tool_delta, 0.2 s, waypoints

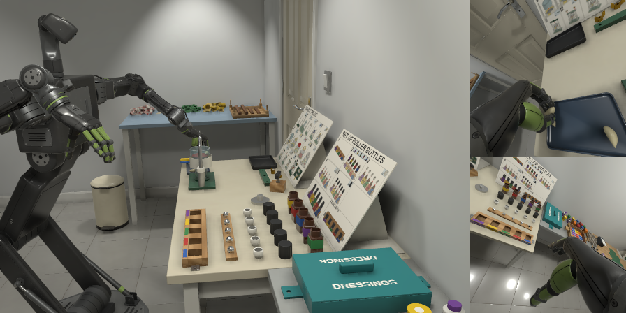R -379 285 1037, -1 100 0, 98 1 -18, 96, tips 15 -12 123, 21 106 124, 4 106 125, -13 107 122, -28 104 102. L -181 544 1930, -1 100 -1, -87 -1 -50, 9, tips 15 -35 124, 24 -60 125, 7 -59 125, -9 -40 59, -21 -40 53. Base. Camera 597, -1 28 96, 100 3 0

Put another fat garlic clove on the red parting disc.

R500499500t500500500 L502501442500500502491t501490497i499504498m500504498r500499499l500500499 B500500500
